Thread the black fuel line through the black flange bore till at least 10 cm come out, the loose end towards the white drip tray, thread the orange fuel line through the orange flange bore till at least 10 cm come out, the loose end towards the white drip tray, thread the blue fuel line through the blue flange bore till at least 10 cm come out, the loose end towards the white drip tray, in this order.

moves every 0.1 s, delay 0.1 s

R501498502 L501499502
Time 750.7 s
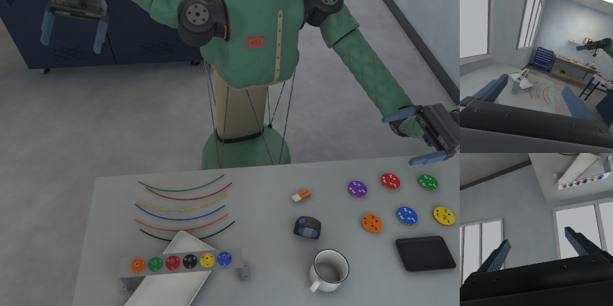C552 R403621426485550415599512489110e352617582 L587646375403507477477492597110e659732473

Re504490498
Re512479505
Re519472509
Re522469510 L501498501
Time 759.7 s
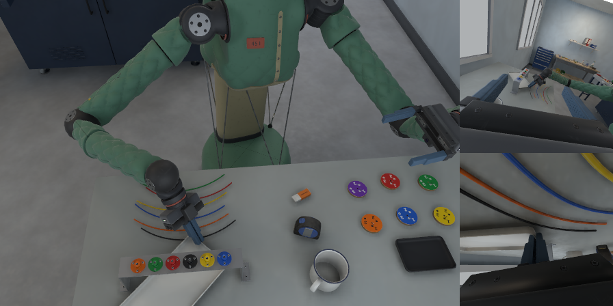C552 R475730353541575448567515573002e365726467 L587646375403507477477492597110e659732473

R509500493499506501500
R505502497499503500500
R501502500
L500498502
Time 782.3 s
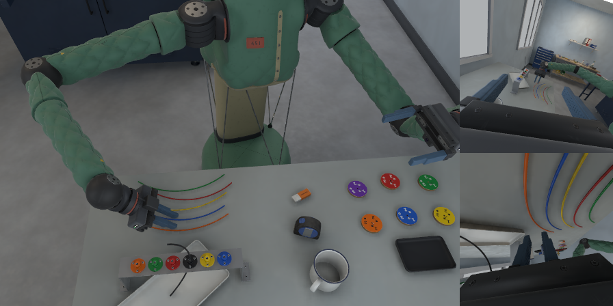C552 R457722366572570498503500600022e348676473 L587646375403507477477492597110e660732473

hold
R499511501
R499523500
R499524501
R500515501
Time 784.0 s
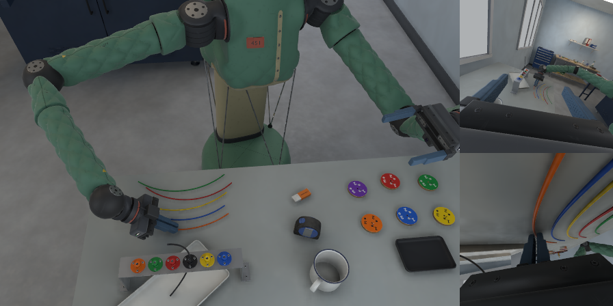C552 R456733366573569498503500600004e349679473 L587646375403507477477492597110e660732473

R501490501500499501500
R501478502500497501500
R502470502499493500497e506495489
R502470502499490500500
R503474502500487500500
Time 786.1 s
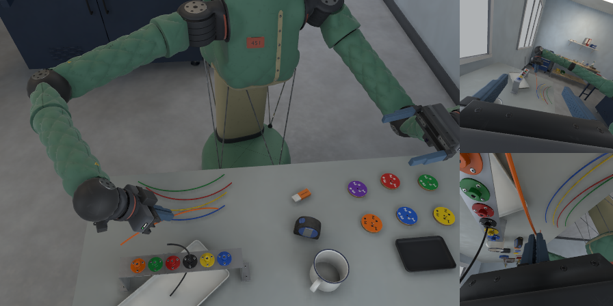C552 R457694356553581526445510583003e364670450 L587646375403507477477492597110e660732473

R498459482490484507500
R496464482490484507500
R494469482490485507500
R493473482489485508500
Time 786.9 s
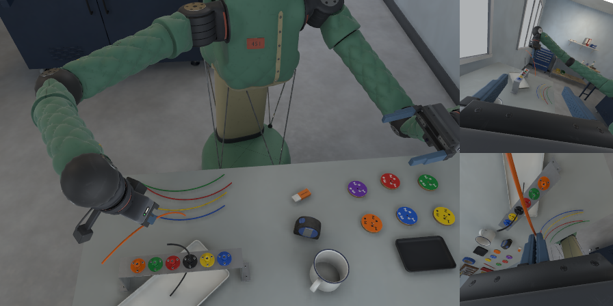C552 R452668339523596517412513545003e381656435 L587646375403507477477492597110e660732473

R487489484489485507500e511482494
R487491487490486507500e510489494
R487492488490486507500e508493495
R488493489491487506500
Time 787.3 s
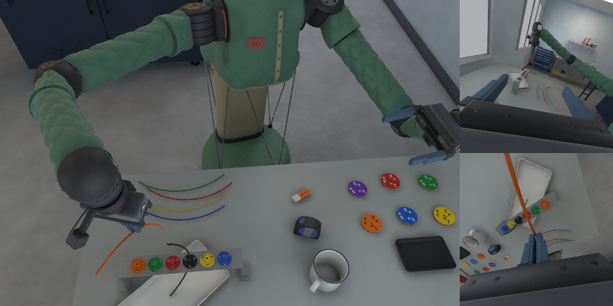C552 R446664332510599507403508523003e383649435 L587646375403507477477492597110e660732473

R489494492492489506500
R492496495494492504500
R495496498496494503500
R498497499
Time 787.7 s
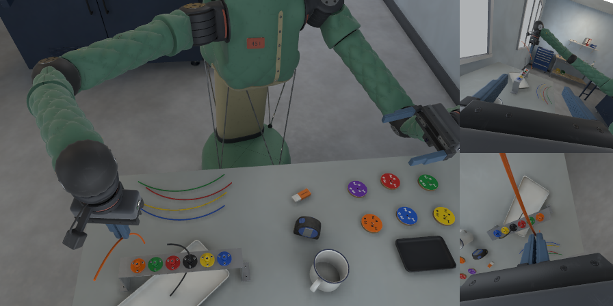C552 R441662328502600497400502506003e382648436 L587646375403507477477492597110e660732473

R500498500498498501500
hold
hold
hold
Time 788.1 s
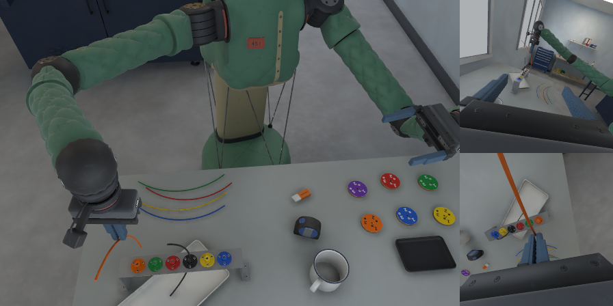C552 R440662327500600494400500502003e381648436 L587646375403507477477492597110e660732473

hold
hold
hold
hold
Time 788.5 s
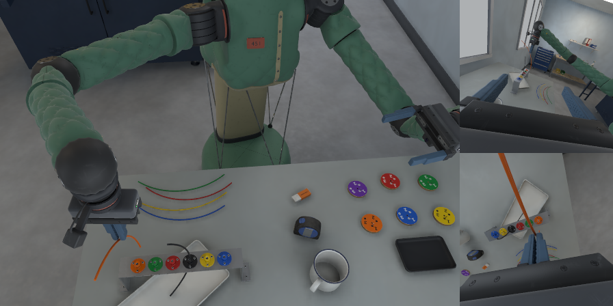C552 R440662327500600494400500503003e381648436 L587646375403507477477492597110e660732473

hold
hold
hold
hold
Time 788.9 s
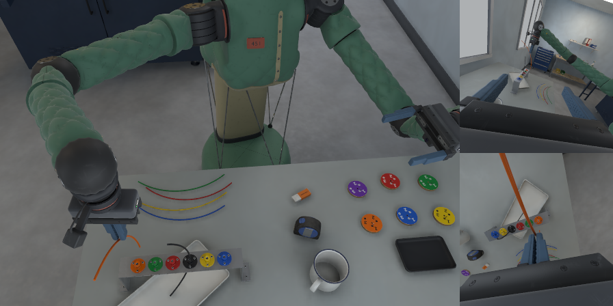C552 R440662327500600494400500503003e381648436 L587646375403507477477492597110e660732473

hold
hold
hold
hold
hold
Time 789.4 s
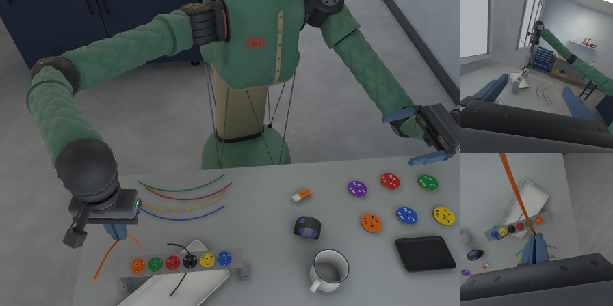C552 R440662327500600494400500503003e381648436 L587646375403507477477492597110e660732473

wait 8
R501498500
R500498498
R500499495
R500500493501500500500
R500501490
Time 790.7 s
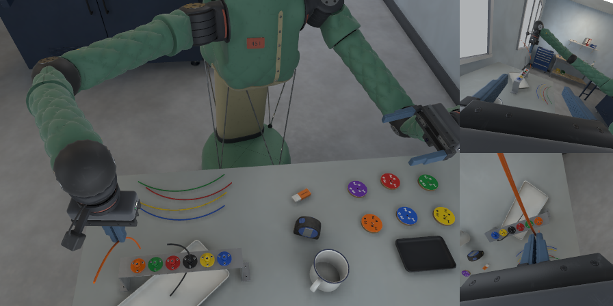C552 R440662326500600494400500503003e382648435 L587646375403507477477492597110e660732473

R499501489
R499501490
R500501491
R500500494
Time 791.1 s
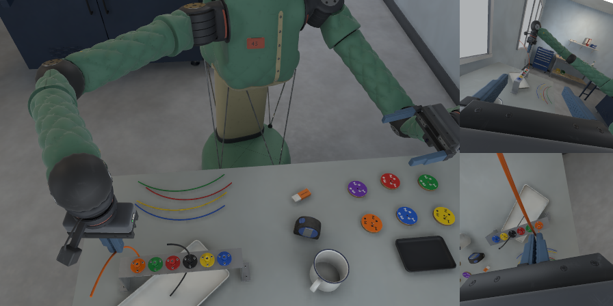C552 R439663321500600495400500503003e386647433 L587646375403507477477492597110e660732473

R500499497
hold
hold
hold
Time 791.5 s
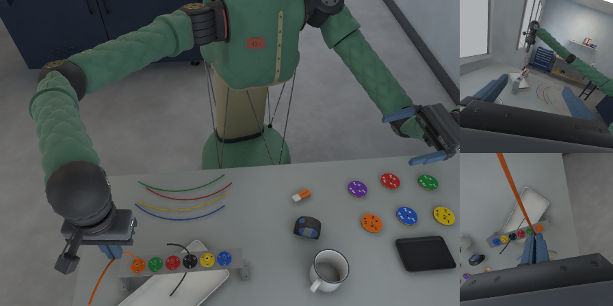C552 R439664318500600495400500503003e387647431 L587646375403507477477492597110e660732473

R501498501
hold
hold
hold
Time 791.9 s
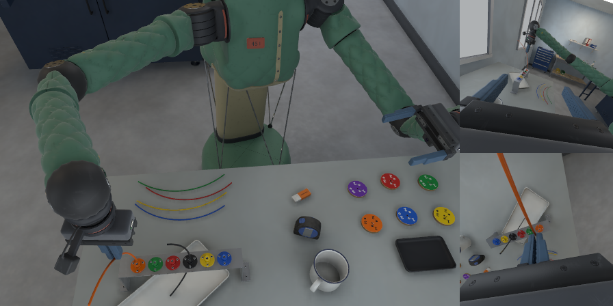C552 R439664318500600495400500503003e387647431 L587646375403507477477492597110e660732473

hold
hold
hold
hold
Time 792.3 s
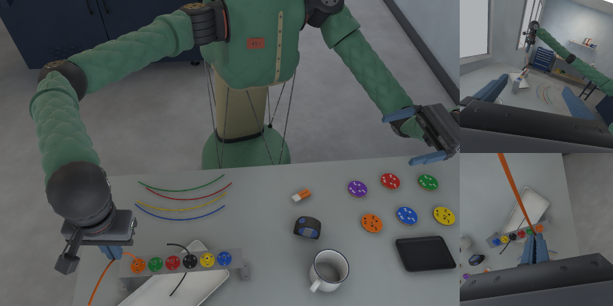C552 R439664318500600495400500503003e387647431 L587646375403507477477492597110e660732473

hold
hold
hold
hold
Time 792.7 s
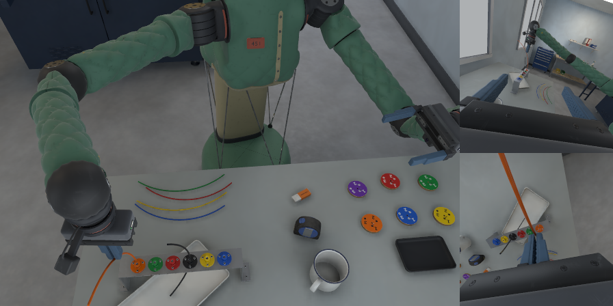C552 R439664318500600495400500503003e387647431 L587646375403507477477492597110e660732473

hold
hold
hold
hold
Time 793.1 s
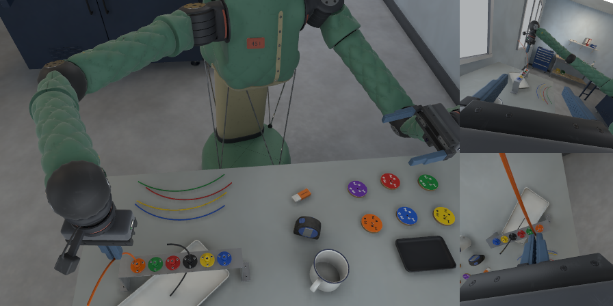C552 R439664318500600495400500503003e387647431 L587646375403507477477492597110e660732473

hold
hold
hold
hold
hold
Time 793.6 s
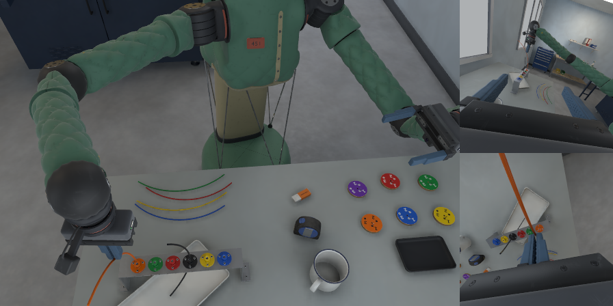C552 R439664318500600495400500503003e387647431 L587646375403507477477492597110e660732473

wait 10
R501500502
R501502501
R500503501
R500503501
R501502501
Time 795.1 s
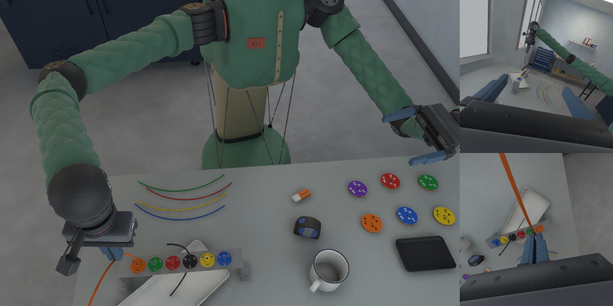C552 R439666318500600495400500503003e387648431 L587646375403507477477492597110e660732473

R501501501
R501501502
R500501502
R501500502
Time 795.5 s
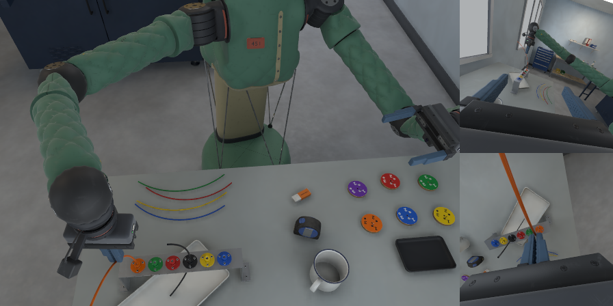C552 R439667318500600495400500503003e387649431 L587646375403507477477492597110e660732473

hold
hold
hold
R500503505497499500500
R500509509494497500500
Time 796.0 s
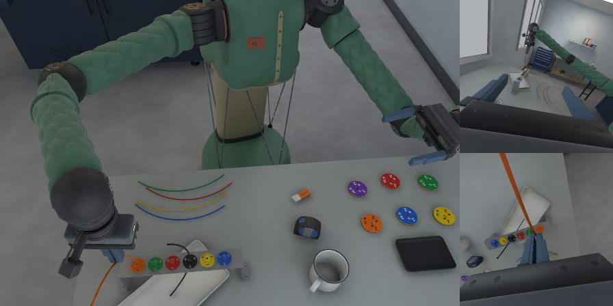C552 R439668318500600495400500503003e387649431 L587646375403507477477492597110e660732473

R501514511493492500500
R504516511492487499500
R506517511490484498500
R504517512490483498500
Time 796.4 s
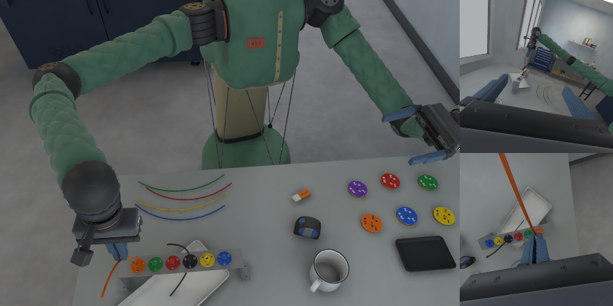C552 R439674322501599485400500492003e379653437 L587646376403507477477492597110e660732473

R502517512490484498500
R501518512490484497500
R500521513489486495500
R498523514488488494500e476515525
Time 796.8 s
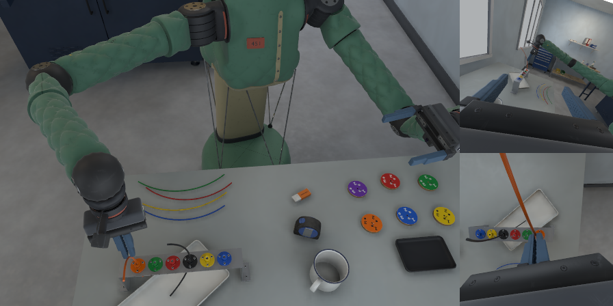C552 R440682326509596472405500468003e369660446 L587646375403507477477492597110e660732473

R497523512488493495500
R498520509490497495500
R499518506492499495500
R499516504493500496500
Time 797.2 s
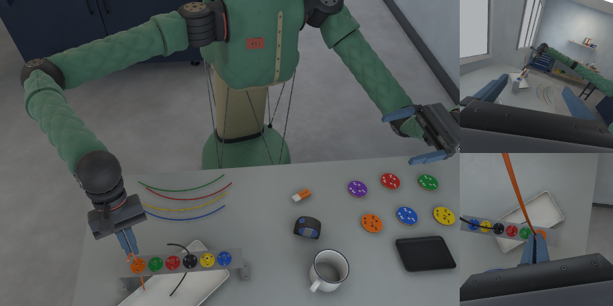C552 R439692330520589458410500457003e359665457 L587645376403507477477492597110e660732473

R499514502494500497500 L501499501
R501513502494500497500
R500509502
hold
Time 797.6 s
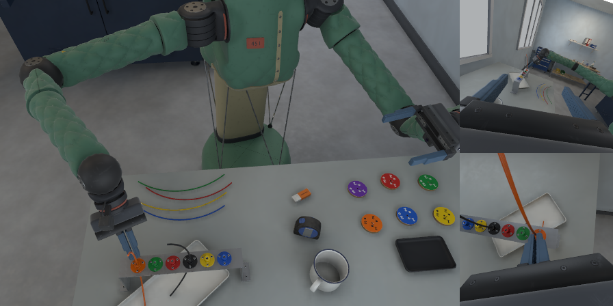C552 R439699331524583449410500457003e354669463 L587646375403507477477492597110e660732473

hold
R501500501501500500519
hold
hold
hold
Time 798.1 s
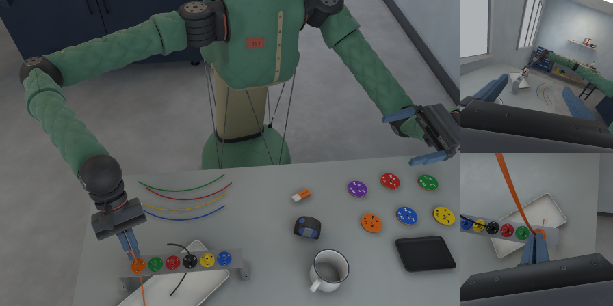C552 R439700331525582448410500457007e354669464 L587646375403507477477492597110e660732473

hold
hold
hold
hold
